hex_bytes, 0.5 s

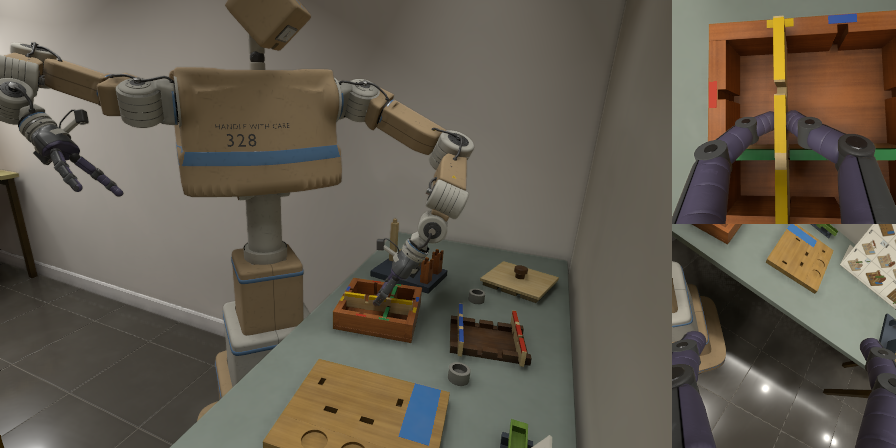R -466 214 812, 70 67 -22, 1 -32 -95, 126, tips 0 -74 146, 0 74 147. L 113 532 950, -49 87 9, 28 6 96, 2, tips 0 7 145, 0 -11 146. Base. Camera 596, 0 33 94, 100 -1 0

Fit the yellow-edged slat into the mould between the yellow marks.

8047FF8018008008000008008008008008008007B380888B800800800FFF800800800800800800800800800
